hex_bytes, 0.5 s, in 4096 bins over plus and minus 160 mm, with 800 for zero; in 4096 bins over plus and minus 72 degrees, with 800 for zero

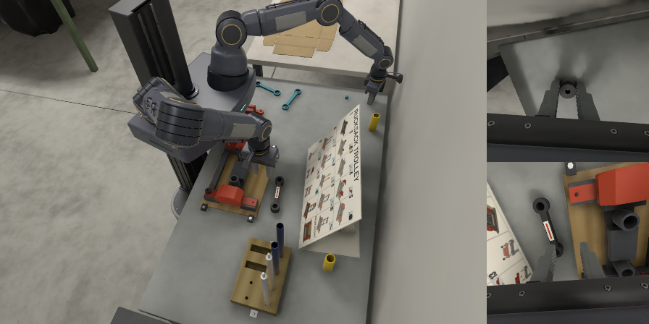R -26 947 656, 2 100 -2, -93 3 37, 33. L 459 1081 1100, 0 100 0, -54 0 -84, 22. Base. Camera 1095, -8 80 59, 100 10 0

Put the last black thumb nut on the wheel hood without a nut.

804803800800800800B2B630C0A6AF800800800FE0800800800
